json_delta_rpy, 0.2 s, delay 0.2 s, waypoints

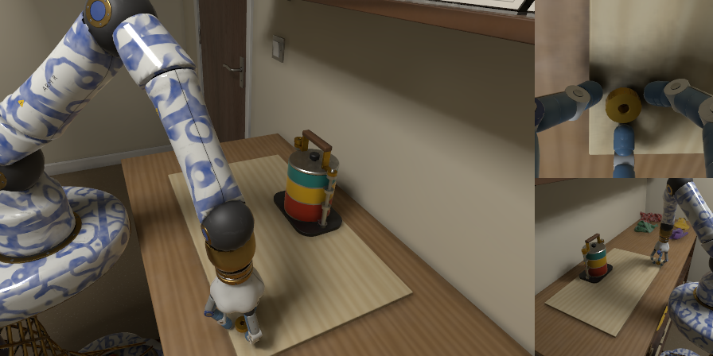R 385 -304 30, 10 0 -100, 90 -43 9, 38, tips 0 -27 147, 23 13 147, -23 14 147. Base. Camera 242 -639 589, 39 74 -54, 90 -44 5

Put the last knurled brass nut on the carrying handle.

{"arm": {"position": {"x": 0.1, "y": 0.3, "z": -0.3}, "rotation": {"roll": -0.1, "pitch": -0.1, "yaw": 0.5}, "grip": 0.20, "thumb": {"thumb_x": 0.0, "thumb_y": 5.5, "thumb_z": 0.0}, "index": {"index_x": -4.0, "index_y": -3.0, "index_z": 0.0}, "middle": {"middle_x": 4.6, "middle_y": -3.1, "middle_z": 0.0}}, "base": {"forward": 0.2, "left": 0.0, "turn_left": 0.0}}
